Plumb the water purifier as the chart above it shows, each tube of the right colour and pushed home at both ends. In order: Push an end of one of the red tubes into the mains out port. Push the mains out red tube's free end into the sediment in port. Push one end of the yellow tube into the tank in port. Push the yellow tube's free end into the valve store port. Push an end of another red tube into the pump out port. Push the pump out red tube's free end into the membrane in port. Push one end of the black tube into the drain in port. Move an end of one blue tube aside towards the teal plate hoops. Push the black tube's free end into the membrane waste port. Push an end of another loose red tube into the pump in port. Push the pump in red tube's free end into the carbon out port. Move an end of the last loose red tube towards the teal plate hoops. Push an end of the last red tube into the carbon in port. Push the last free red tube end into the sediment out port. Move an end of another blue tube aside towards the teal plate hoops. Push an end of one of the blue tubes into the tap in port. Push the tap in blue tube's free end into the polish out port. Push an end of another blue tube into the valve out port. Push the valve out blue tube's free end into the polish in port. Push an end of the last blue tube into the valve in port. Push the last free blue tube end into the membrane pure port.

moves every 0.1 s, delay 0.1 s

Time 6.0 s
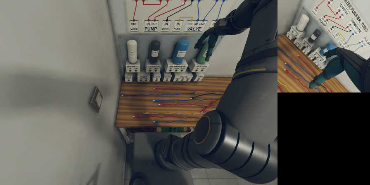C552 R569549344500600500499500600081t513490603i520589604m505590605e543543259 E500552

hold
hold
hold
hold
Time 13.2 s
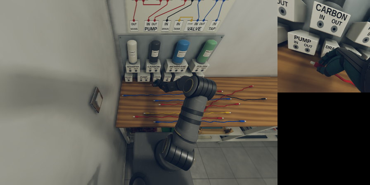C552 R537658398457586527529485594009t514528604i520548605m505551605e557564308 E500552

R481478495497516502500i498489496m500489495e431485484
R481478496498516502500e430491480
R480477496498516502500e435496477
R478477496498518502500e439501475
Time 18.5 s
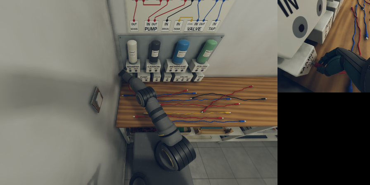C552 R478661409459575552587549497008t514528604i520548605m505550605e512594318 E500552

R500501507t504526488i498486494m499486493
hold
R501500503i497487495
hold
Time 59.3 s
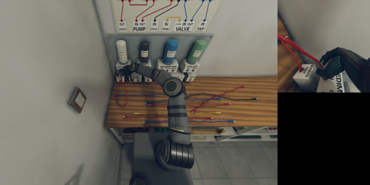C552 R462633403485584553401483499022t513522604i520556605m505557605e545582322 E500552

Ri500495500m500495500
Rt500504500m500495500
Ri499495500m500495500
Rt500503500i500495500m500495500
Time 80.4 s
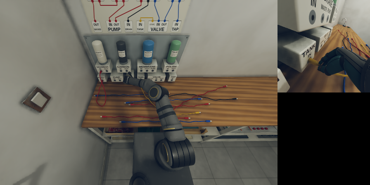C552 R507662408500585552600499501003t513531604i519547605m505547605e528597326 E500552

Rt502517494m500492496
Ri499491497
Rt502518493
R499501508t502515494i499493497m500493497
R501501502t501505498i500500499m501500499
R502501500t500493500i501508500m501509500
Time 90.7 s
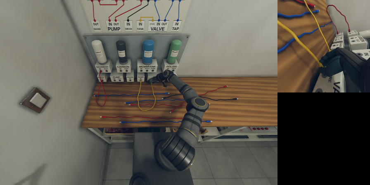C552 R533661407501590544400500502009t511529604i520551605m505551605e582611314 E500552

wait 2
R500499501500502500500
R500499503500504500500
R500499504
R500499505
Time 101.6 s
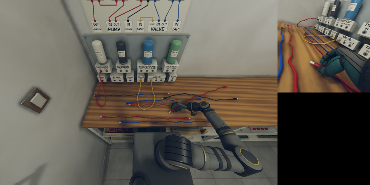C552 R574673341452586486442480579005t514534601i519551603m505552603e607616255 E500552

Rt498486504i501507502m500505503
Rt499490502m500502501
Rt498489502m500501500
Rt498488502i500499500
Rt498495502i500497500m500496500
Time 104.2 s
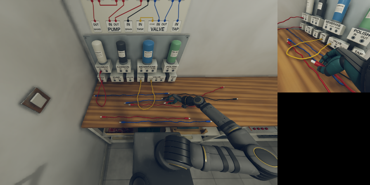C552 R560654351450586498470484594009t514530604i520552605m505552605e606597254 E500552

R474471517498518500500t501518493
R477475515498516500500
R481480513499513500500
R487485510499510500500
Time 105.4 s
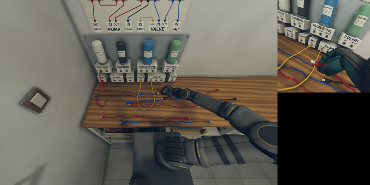C552 R547639360451587511501489599009t514530604i520551605m506552605e592567262 E500552

B500538500
B500549500
B499554500
B499552500
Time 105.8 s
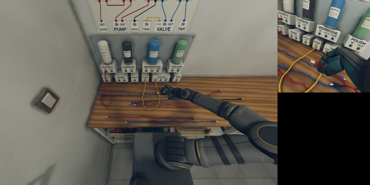C552 R547640360451587511501488599009t514530604i520551605m506552605e592567263 E500552

B500543500
Rt502513495 B500530500
B500515500
hold
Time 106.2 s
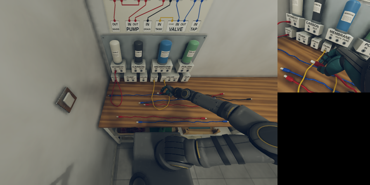C552 R548639360452587511501489599009t514530604i520551605m506552605e594567262 E500552

hold
hold
hold
hold
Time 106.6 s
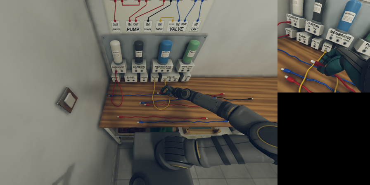C552 R547640360452587511501489599009t514530604i520552605m506552605e592567262 E500552

hold
R495499505500504500500
R489498510499508501500
R481498517498513502500
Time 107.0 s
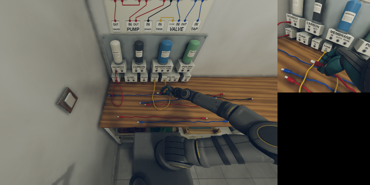C552 R547639360452587511503488599009t514530604i520552605m506552605e591566263 E500552

R476498521498516502500
R472497523498519502500
R471496522499520502500t502514494i498493497m499492496
R472495519499520502500t502516493i498492497m499491496
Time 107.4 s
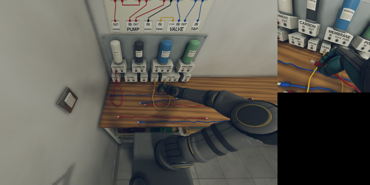C552 R539639367452586518522492597009t514530604i520552605m506552605e575554274 E500552

R474494516500519502500t502518492i498491496m499490495
R474494514500518502500e450491509
R474493513500518502500e462496507
R473495512499518502500
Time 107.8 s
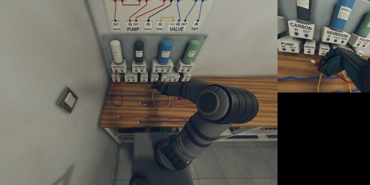C552 R529637374455585529545493589008t515531603i520552605m505552605e552547280 E500552

R471496512498519502500
R469497511497521503500
R468497510497522503500
R468497510497522503500t501513495i499493498m500492496
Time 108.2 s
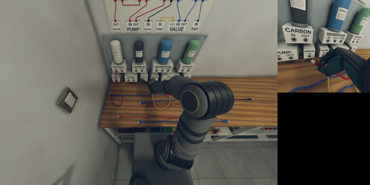C552 R519635379461584538566496575008t515531603i520552605m505552605e543547284 E500552

R468497510498521503500t500511496i499494498m500493497
R468497510498521503500
R468496510498521503500
R469495510498521503500
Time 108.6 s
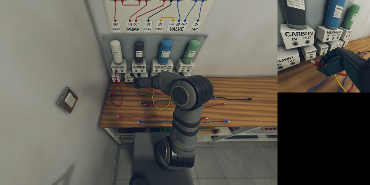C552 R507634383470584545584501554009t514531603i520552605m505552606e539552294 E500552

R469495511498521503500
R469496511498521502500t502512496m500491496
R470498511499521503500t502514494i499493498m500490495
R473503511499520504500t503516494i499492498m500489495
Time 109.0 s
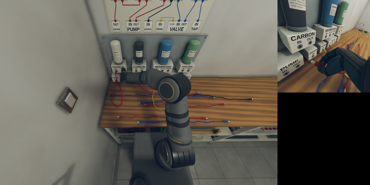C552 R495632387480584550595505530009t513530603i520552605m505552606e531560304 E500552

R480515512498518508500t503518493
R488530512498514512500
R500544512499508515500t502517493
R509550512500503516500t501511496i499495498m499491496
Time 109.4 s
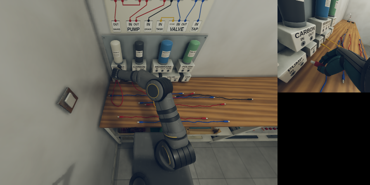C552 R487637391484584551599515506009t514531603i520551605m506552606e523572312 E500552

R512546515500501514500t502513495i499494498
R509538518500500510500t502515494i499493497m499489495
R505528521500500506500t502517493i498491497
R503520522
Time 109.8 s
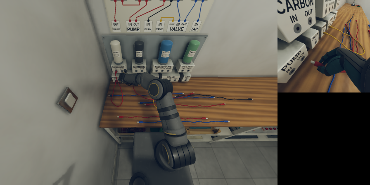C552 R489655397472581552595531503009t514531603i520552605m506552606e526578318 E500552

R502514522i498492498
R501510518t502511496i499495499m499491496
R501505511
hold
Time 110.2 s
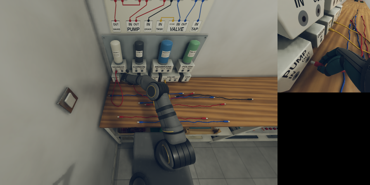C552 R489661405470580552594534503009t514531603i519552605m506552606e525587321 E500552

hold
hold
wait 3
R502499499
hold
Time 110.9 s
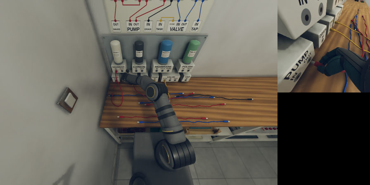C552 R489662406470580552594534503009t515530603i519552605m506552606e525588322 E500552

hold
hold
R500499501502501501500
R499498501504502501500
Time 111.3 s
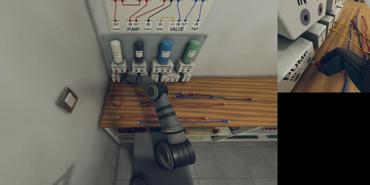C552 R490662405470580552594534503009t515530603i519552605m506552606e525588321 E500552

R499498502505503500500
R499499502505503500500t500511496m499492496
R500500503
R501500504502501500500
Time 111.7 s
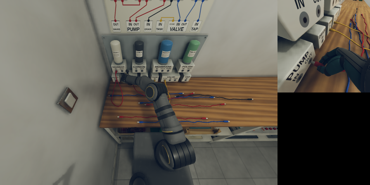C552 R489661406471576558594534502009t514530603i519552605m506552605e524587321 E500552

R501499505
R501499505
hold
hold
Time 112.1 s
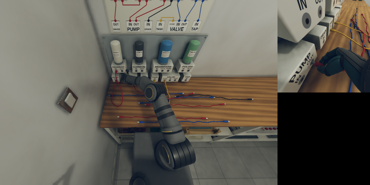C552 R489661408472576559594534502009t514530603i519552605m505552605e523589321 E500552

hold
hold
R500499502t501515494i499493497m499490496
R500499504i499492497
R500500506t501517493m500489495
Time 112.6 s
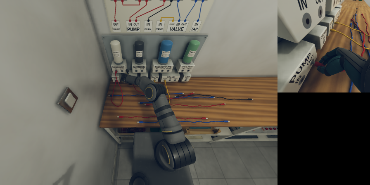C552 R489661408472576559594534502009t514531603i519552605m505552605e523589322 E500552

R500500506t502519492i499491497m500488495
R500500506t503522490i499489496m500487494
R499500506t503523489m499486493
hold
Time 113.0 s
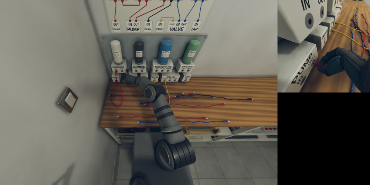C552 R489661410472576558594534502008t513531603i519551605m505552605e522591322 E500552

hold
R500500503
hold
hold
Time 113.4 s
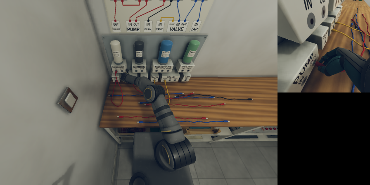C552 R489661410472576558594534502008t513532603i520551605m504552605e522592322 E500552

R500499501t502517493i499491497m501489495
R500500499t501506498i500497499m500496498
R500501494498499500500t500499500i500501500m500501500
R501502488496499500500t500499500i500501500m499501500
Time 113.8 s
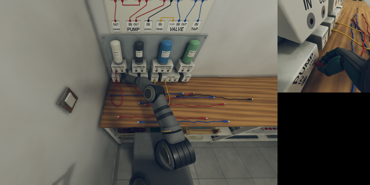C552 R489661410472576559594534502008t513531603i520552605m504552605e522591322 E500552

R502503484495499500500t499498500i499501500m500501500
R502503484495499500500t499498500i499502500m500502500
R502503489t499497500i499502500m500502500
R501501495498499501500i500502500
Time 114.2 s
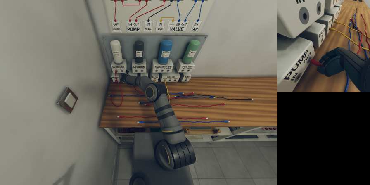C552 R489663405471579554594534501013t513529603i520554605m504554606e524588321 E500552

Rt500497500
Rt500497501m501501500
Rt500497501
Rt500500501i500497500m502497500
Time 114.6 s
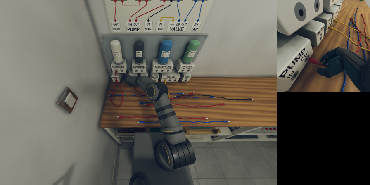C552 R489663404470580553594534502019t513524604i520556605m504556606e525587321 E500552

Rt500504500i500495500m501494499
Ri500495500
Rt500504500i500495500m500494500
Rt500504500i500495500
hold
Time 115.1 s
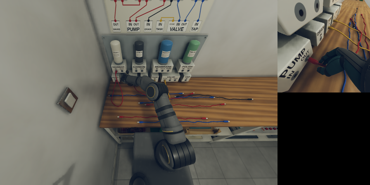C552 R489663404470580553594534502010t513528604i520551605m505551605e525587321 E500552

Rt501511496i499493498m500494497
Rt500501500i500498499m500499499
Rt500507498i499495498m500496498
R501499503t501513495i498492497m499493497
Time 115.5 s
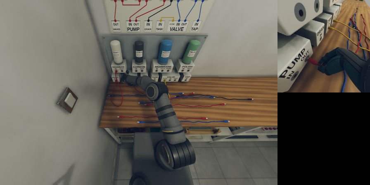C552 R489663404470580553594534502003t513532604i520548605m506547605e525587321 E500552

R501498506t501512495
R500498508t501510497i499493498m499494498
R500499510t501512495i499492497m500493497
R500499511t502515494i499491497m500492497
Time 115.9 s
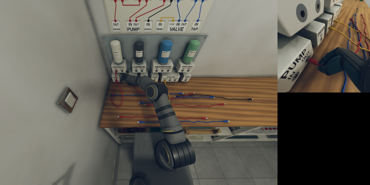C552 R489663405470580552594534501003t513532604i519548605m505547605e524588322 E500552

R500499512t502517493i499490496m499491496
R500499513t502518492
R499501512t503520491i499489495m499490495
R499499511t503519492i499489496
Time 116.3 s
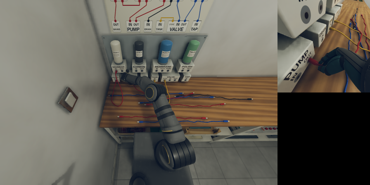C552 R489663407470580552594534501002t512532603i519547605m505546605e523591323 E500552

hold
Rt503519492
hold
Rt502518493m499492496
R499500510t502517493i499489496
R500500504t501510496i500494498m500497498
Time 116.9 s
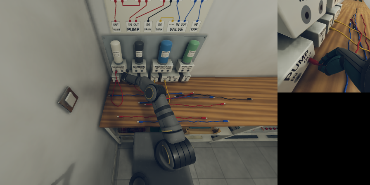C552 R489663407471580552594534500001t513533603i519548605m505546605e523592324 E500552

R500500499t501497500i501504500m501506500
R500500498t500488501i501510500m501512500
R500498498t500486501i501511500m501513500
R503489496i500510500
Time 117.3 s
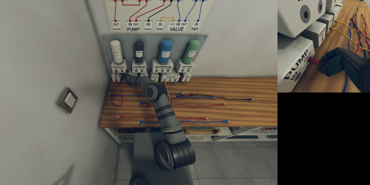C552 R489663405470580553594534501013t513527604i520553605m505553605e524589322 E500552

R506479492499499499500t500495500i500504500m500503500
R514475485497494498500i500501500
R522477478495489496500i500499500
R529482474494485495500
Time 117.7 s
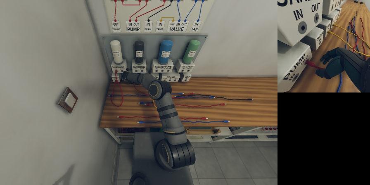C552 R492656402469581550594533505027t513520604i520560605m505559605e527583320 E500552

R532488474493482493500
R536492478494481491500
R540493483496482490500
R545494489499483488500
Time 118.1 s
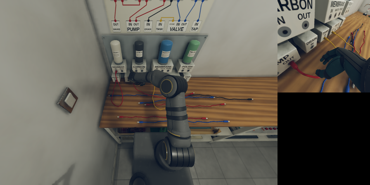C552 R504652392468587536594525524027t513520604i520559605m505559605e538569314 E500552

R547495493501483487500
R548497496503483486500
R549497498504483486500
R549497499504484486500
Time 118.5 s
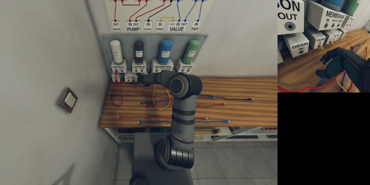C552 R521650390475591532589508545027t513520604i520559605m505559605e545562307 E500552

R549496499504484487500
R549496498504484487500
R549497498504484486500
R549497498504484486500
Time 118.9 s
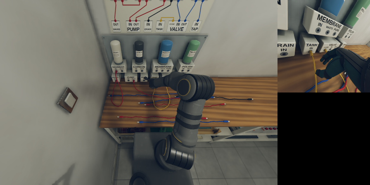C552 R540649389485593533577491563027t513520604i520559605m505559605e549557301 E500552

R548498498504484486500
R549497498504484486500
R549498498504484486500
R549499498503483487500
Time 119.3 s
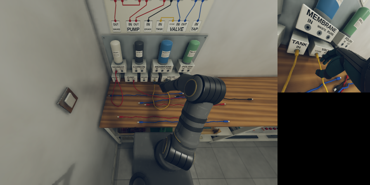C552 R559648389495593535559474577027t513520604i520559605m505559605e553555298 E500552

R548501498501483487500
R548504499498483487500
R547507499496483486500
R547509499495483487500
